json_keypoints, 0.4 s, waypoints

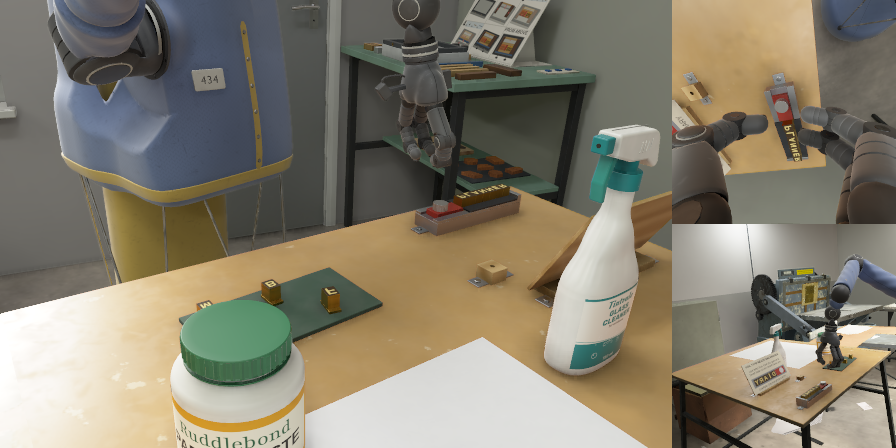R 592 108 128, 13 12 -98, -86 51 -5, 36, tips 0 -30 158, 15 29 160, -15 29 160. Base. Camera 1165 -745 456, -62 67 -41, 72 69 2
{"arm": {"points": [576.5, 93.8, 246.4, 616.0, 94.0, 129.6, 567.5, 122.8, 126.9], "thumb": [0.0, -30.4, 158.3], "index": [15.2, 28.6, 160.0], "middle": [-15.2, 28.5, 159.7]}, "base": [0.0, 0.0, 0.000]}

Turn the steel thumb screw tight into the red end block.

{"arm": {"points": [548.0, 78.1, 280.1, 596.5, 80.9, 166.8, 548.4, 109.7, 161.0], "thumb": [0.0, -30.3, 159.2], "index": [15.2, 29.2, 159.9], "middle": [-15.2, 28.9, 159.6]}, "base": [0.0, 0.1, 0.000]}
